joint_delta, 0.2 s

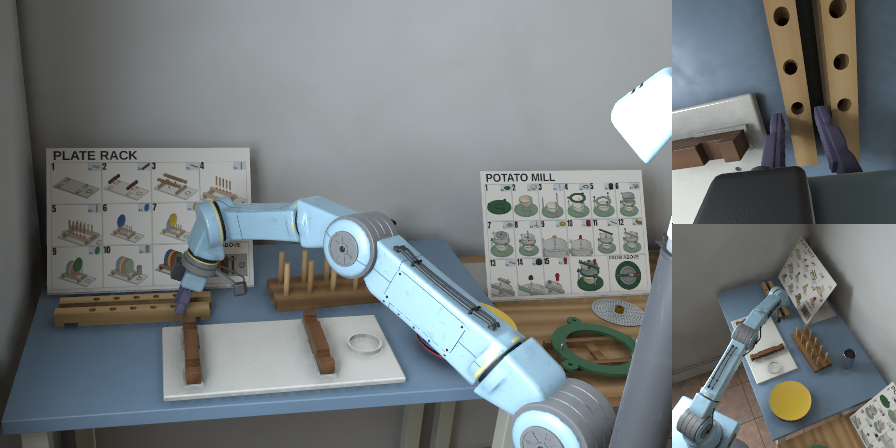R joints 6 64 10 44 -10 69 -74, 808 18 885, 25 27 -93, 74 -67 1, 30. Torso joints 467. Camera -153 886 1638, 52 -75 -40, -80 -60 6

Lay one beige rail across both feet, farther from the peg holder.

R502504502506503487501500
